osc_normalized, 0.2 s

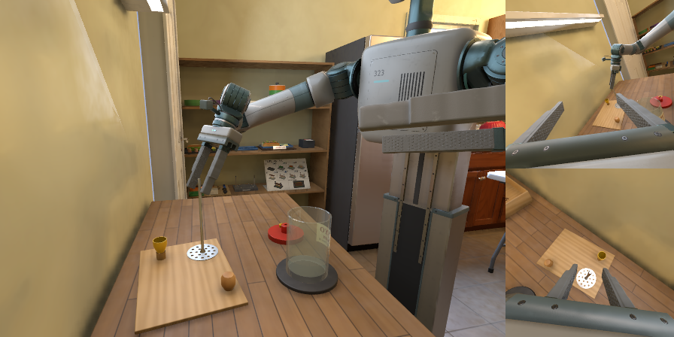R 658 -193 201, 49 8 -87, 18 -98 0, 60. L 592 267 375, 41 -90 -13, -88 -36 -30, 128. Camera 898 460 408, -52 -83 -23, -85 53 0

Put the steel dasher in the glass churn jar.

[0.028, 0.003, -0.051, 0.000, 0.000, 0.000, 0.07, -0.070, -0.214, -0.252, 0.077, 0.078, -0.323, -1.00]
